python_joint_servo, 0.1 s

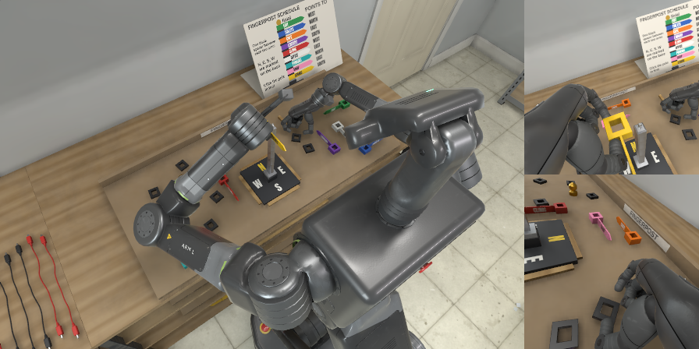R joints 40 40 -38 69 93 -71 -33, 490 -233 38, -32 30 -90, 69 72 0, 26, tips 16 19 106, 16 75 107, 6 43 74, -10 40 66, -22 39 59. L joints 65 22 -50 127 47 -102 86, 401 -6 311, 0 -43 -91, -100 0 0, 16, tips 17 -25 107, 17 -67 108, 6 -45 63, -10 -42 56, -22 -42 50. Torso joints 340. Base. Camera -76 328 1004, 43 -31 -85, -57 -82 1
right.servo_j([0.696, 0.702, -0.665, 1.211, 1.626, -1.235, -0.575])
right.gripper.move(0.026)
right.move_thumb(0.016, 0.019, 0.106)
right.move_index(0.016, 0.075, 0.107)
right.move_middle(0.006, 0.043, 0.074)
right.move_ring(-0.010, 0.040, 0.066)
right.move_little(-0.022, 0.039, 0.059)
left.servo_j([1.142, 0.392, -0.872, 2.225, 0.817, -1.784, 1.505])
left.gripper.move(0.016)
left.move_thumb(0.017, -0.025, 0.107)
left.move_index(0.017, -0.067, 0.108)
left.move_middle(0.006, -0.045, 0.063)
left.move_ring(-0.010, -0.042, 0.056)
left.move_little(-0.022, -0.042, 0.050)
torso.move(0.340)
base.move(0.000, 0.000, 0.000)

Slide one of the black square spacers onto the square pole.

right.servo_j([0.691, 0.699, -0.666, 1.205, 1.624, -1.231, -0.581])
right.move_middle(0.006, 0.044, 0.074)
right.move_little(-0.021, 0.039, 0.059)
left.servo_j([1.146, 0.377, -0.880, 2.216, 0.811, -1.786, 1.509])
left.gripper.move(0.001)
left.move_thumb(0.018, -0.037, 0.102)
left.move_index(0.019, -0.055, 0.102)
left.move_middle(0.006, -0.044, 0.062)
left.move_little(-0.021, -0.041, 0.051)
